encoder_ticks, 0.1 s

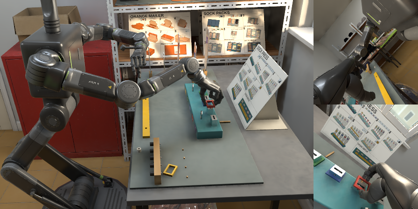R joints 68 -3 -48 50 23 -70 33, 676 8 108, 1 1 -100, 99 10 1, 32, tips 15 22 124, 24 69 125, 6 69 125, -10 43 56, -22 42 51. L joints 37 75 -43 121 139 -53 -83, 324 163 185, 10 -54 -83, 14 84 -53, 48, tips 15 -4 125, 15 -90 126, 6 -44 74, -10 -40 66, -21 -39 60. Torso joints 294. Base. Camera 521 -1270 807, -6 87 -48, 100 5 -4
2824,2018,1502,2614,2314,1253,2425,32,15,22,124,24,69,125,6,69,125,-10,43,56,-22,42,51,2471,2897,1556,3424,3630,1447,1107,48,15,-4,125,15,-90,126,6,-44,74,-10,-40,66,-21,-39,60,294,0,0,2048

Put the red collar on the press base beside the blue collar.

2820,2022,1491,2617,2318,1261,2435,17,17,40,119,23,60,123,6,61,123,-10,42,56,-21,41,51,2470,2898,1557,3424,3632,1447,1105,48,15,-4,125,15,-90,126,6,-43,74,-10,-40,66,-21,-39,60,294,0,0,2048
